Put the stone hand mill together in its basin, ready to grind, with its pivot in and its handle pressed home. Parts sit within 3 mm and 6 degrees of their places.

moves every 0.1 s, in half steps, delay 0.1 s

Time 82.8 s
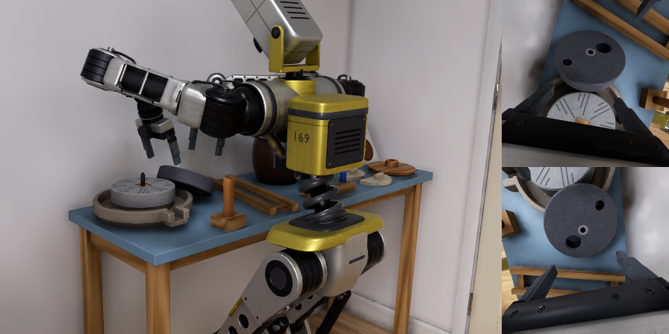C514 R466599690484597482426501567110e547546702 L438598660520595522574500433110e416527579

R498506499497500503500 L502500501498500501500
R499518504492498506500 L503500503492498508500
R500530508487494511500 L507502506484494512500
R501540513481492516500 L509502507479492515500
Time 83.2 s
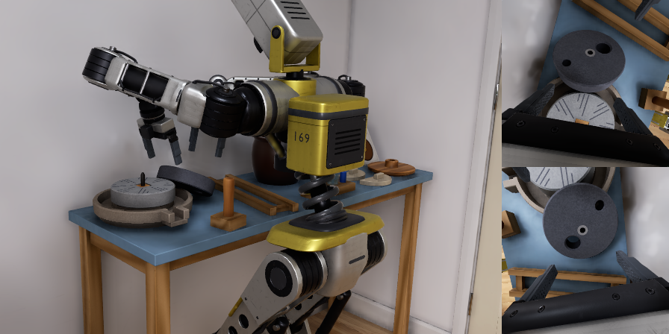C514 R466601690482596478425501566110e549549703 L439599661517597518575500434110e418525583

R501546513477492516500 L511502507476492518500
R500550515474492518500 L511502507474492520500
R498550514476492518500 L511502507474492518500
R501546513479492517500 L511500507477492516500
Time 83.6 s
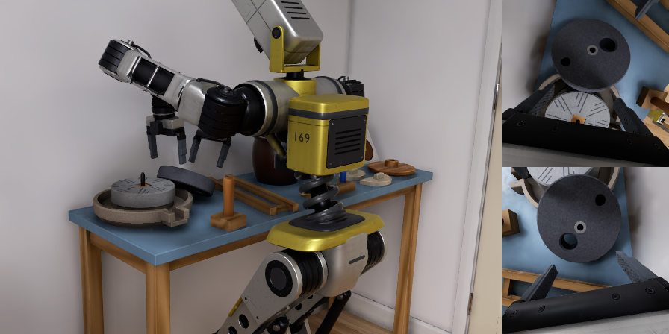C514 R466612693472587460421502561110e552560702 L441599662503600501579498439110e427522596

R501540511481494516500 L511500507479494517500
R500532508484494512500 L509500505482496514500
R500522506489496509500 L506500502487496509500
R499512502495498505500 L502500501
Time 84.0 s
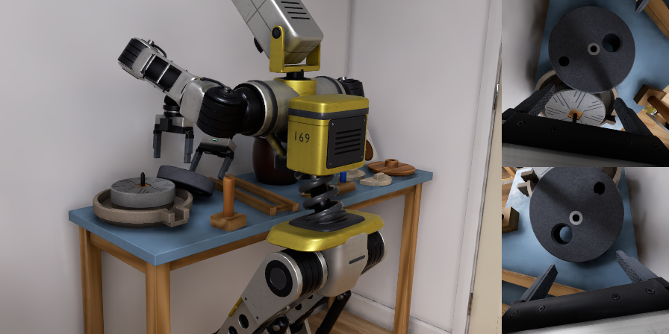C514 R466620696465578448418502557110e552567701 L443599663493599486582498443110e434522604

R499504502498500501500 L502500501498498501500
R498502499
hold
R500500500
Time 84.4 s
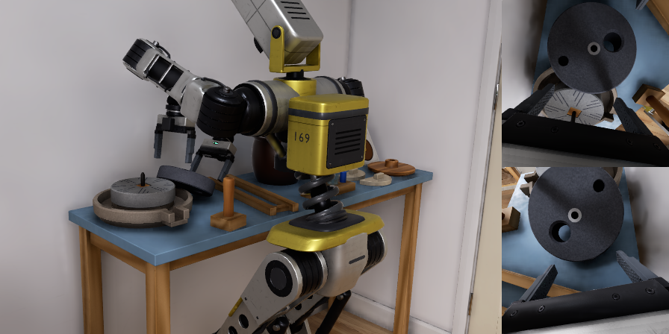C514 R466621696464576446418502557110e552567701 L444599663492598484583498444110e435523605

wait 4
R499498502
hold
hold
hold
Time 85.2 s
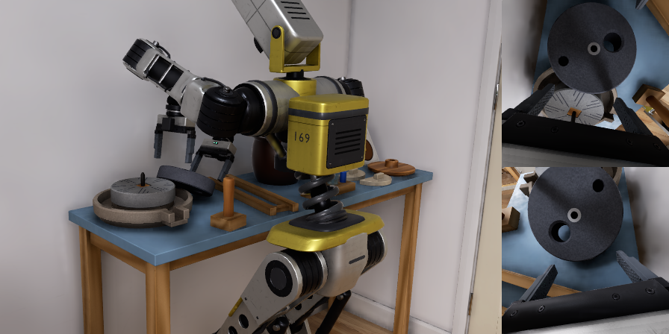C514 R466621696464576446418502557110e552567701 L444599663492598484583498444110e435523605

R500504500500498500500 L498502501498500501500
R501510498 L496508501497502503500
R498520491 L495520495
R492526485 L495530488
R488530482 L491534487
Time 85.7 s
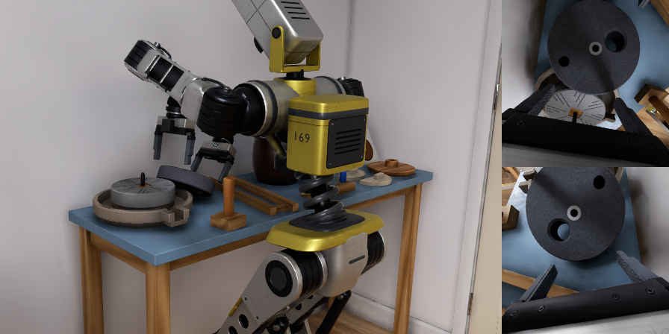C514 R465624695465576446417502556110e551569700 L443602663490598483582498443110e434524606

R488530482 L491534487
R491522487 L494526492
R492510490 L499516498
R494502490 L503508503
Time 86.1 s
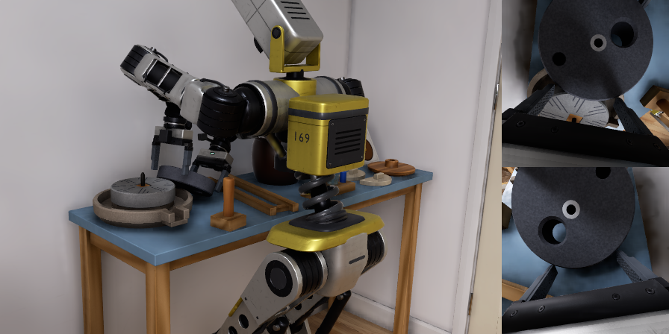C514 R463629692465576446417502556110e549571699 L441609661490598482582498443110e433527605

R493496488498498501500 L506506508502500499500
R488490484497498503500 L509508511505500497500
R483484479495498505500 L512508510505500497500
R481480472494496507500 L517510513505500495500e507500506
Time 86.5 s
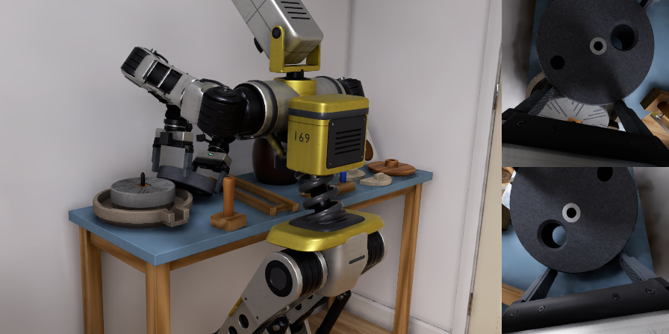C514 R462629690465576446417502556110e548572698 L442610661491598484582498443110e433528606

R477476469492496508500 L519512515
R476470468491496510500 L518506517507502496500
R473464470490496512500 L518500517
R473458470 L517496519510500494500
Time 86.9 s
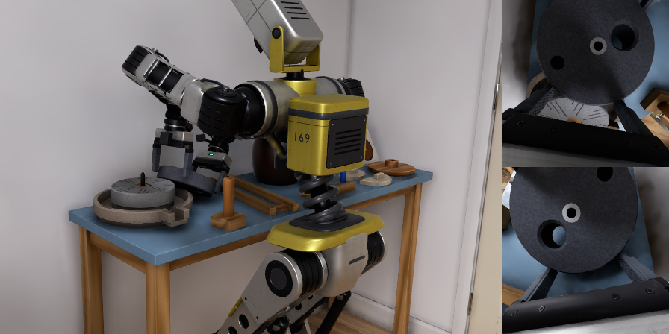C514 R462629690465576445417502556110e549572699 L442610662490598483582498443110e434527606

R473452470493494511500 L517492519512500493500
R475444470495494509500 L518488517517500490500
R477438471498496506500 L518484517520500489500
R477434471501496504500 L518480517523500486500
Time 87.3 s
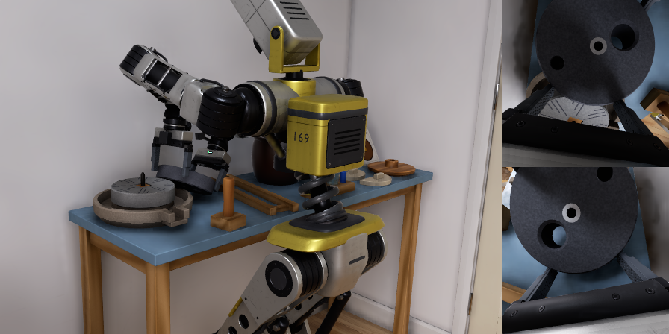C514 R462626691467579448417502555110e548569699 L442609661492599486583498444110e431525603

R501500498500500500500 L502498499500500500500
hold
R502506499
hold
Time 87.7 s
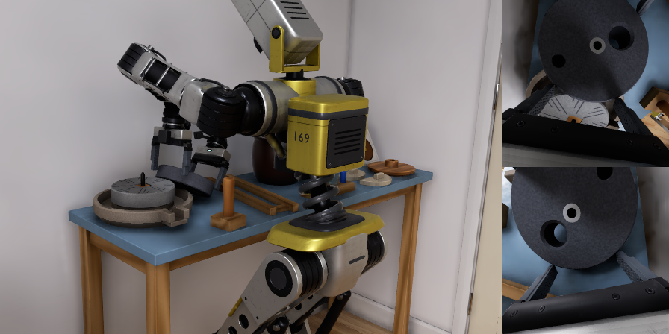C514 R462626691468581450417502555110e548568699 L442608661492599486583499444110e432525604

hold
R500498500496500505500 L499500498
R502500501496502505500 L495498495
R501506498495504505500 L495500495499502502500
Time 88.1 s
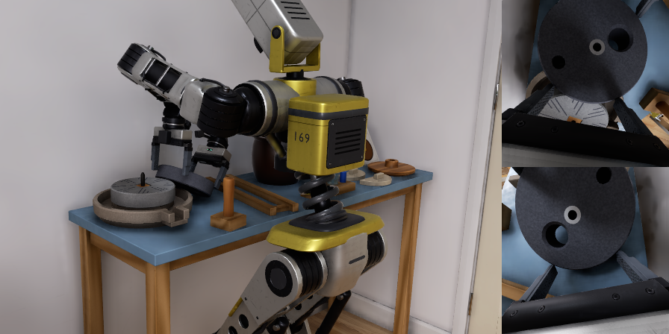C514 R462626691466579448417501556110e549569699 L442608661493599487583498444110e431525603

R499514496494504507500 L497502497496504505500
R498518493494504507500 L496504499494504507500
R498514493496504505500 L496506501494504507500
R495506495 L499506502
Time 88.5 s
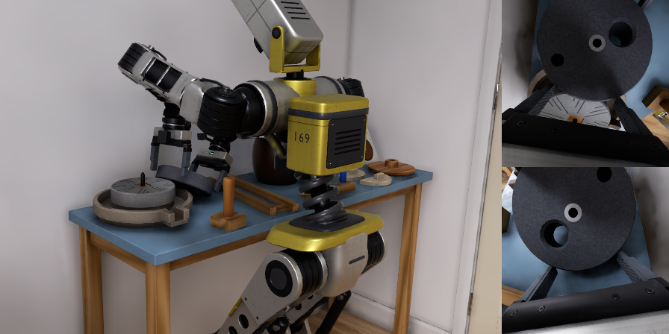C514 R462629690462575446419500558110e551572699 L441609660489598484581500442110e433526605

R495498495 L505504505
R492492490498500501500 L507504506502500499500
R490488485496498505500 L509506507503500497500
R486480484494496507500 L511504507503502497500
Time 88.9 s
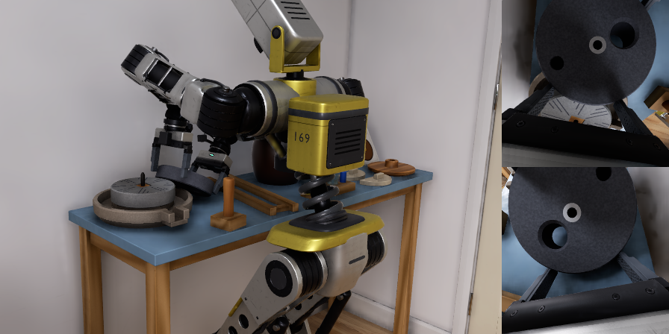C514 R462629689460575447419500559110e551573699 L441610661488598484581500441110e433526605

R484474483494496507500 L511502507503502497500
R483468481495496509500 L512502510
R480464482495498511500 L512500510
R480462482 L512500510505502495500
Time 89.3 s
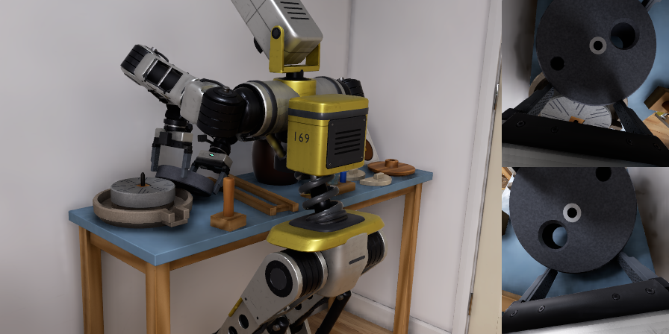C514 R462629689461575446419500559110e551573699 L441610661488598484581500441110e433526605

R480460482495496509500 L512500510508502494500
R480458482498496508500 L512500510510502492500
R480456482498496506500 L512498510513502491500
R480452482501496502500 L512498510516502488500
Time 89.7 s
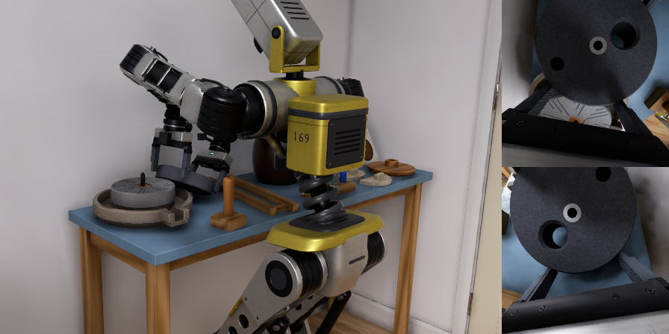C514 R462627690462576448419500559110e551571699 L441609661489598486581501442110e432526604

R481448480504496501500 L512498510519502484500
R481444480506496502500 L512496510519502484500
R481444478506496502500 L512496510519502484500
R480444476506496502500 L512494510521502485500
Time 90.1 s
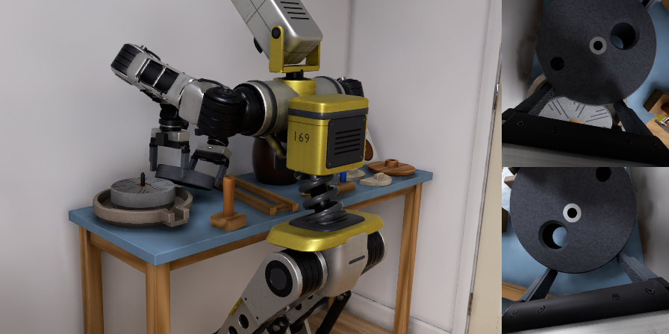C514 R462623691468583455419500558110e550565701 L440609661496600495581500442110e427525598

R478446473506496502500 L513494512521502485500
R478446473506496502500 L513492512521502483500
R479448471504496499500 L515492512521502483500
R479448469504496499500 L515490514523502484500
